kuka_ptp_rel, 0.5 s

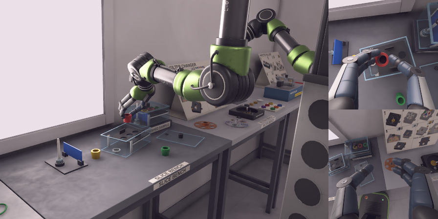R joints 7 -9 132 50 -92 74, 501 -160 331, 67 12 -74, 17 -99 0, 43, tips 0 -31 146, 12 29 147, -12 29 147. L joints 7 -7 102 32 -67 74, 541 253 140, 51 26 -82, 20 -96 -18, 22, tips 0 20 144, 12 -15 145, -12 -24 147. Torso joints 758. Camera -434 728 478, 80 -53 -28, -54 -84 4

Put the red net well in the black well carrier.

R: PTP_REL {A1 0.03, A2 -0.05, A3 0.04, A4 0.02, A5 0.00, A6 -0.03}
R: GRIP(42.8)
L: PTP_REL {A1 -1.83, A2 1.97, A3 -10.88, A4 1.77, A5 8.52, A6 -3.69}
L: GRIP(7.4)
